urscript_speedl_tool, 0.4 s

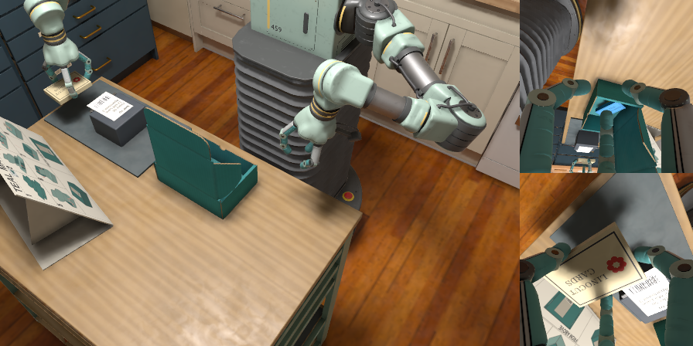R -554 907 1099, 0 100 0, 97 0 -23, 83, tips 0 -56 147, 40 22 146, -41 24 146. L 88 849 765, -25 97 7, 23 13 -96, 44, tips 0 30 146, 26 -15 147, -26 -15 146. Base. Camera 1031, -1 77 64, 100 1 0

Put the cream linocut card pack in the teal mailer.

speedl(in_tool([-0.009, 0.137, -0.001, -0.01, 0.00, -0.34]), a=5) # right
rq_move(134) # right
set_thumb([-0.003, 0.000, 0.000]) # right
set_index([0.004, 0.000, 0.001]) # right
set_middle([0.000, 0.000, 0.000]) # right
speedl(in_tool([-0.001, 0.000, 0.000, 0.00, 0.00, 0.00]), a=5) # left
rq_move(174) # left
set_thumb([0.000, 0.000, 0.000]) # left
set_index([0.000, 0.000, 0.000]) # left
set_middle([0.000, 0.000, 0.000]) # left
set_base([0.000, 0.000, 0.000])
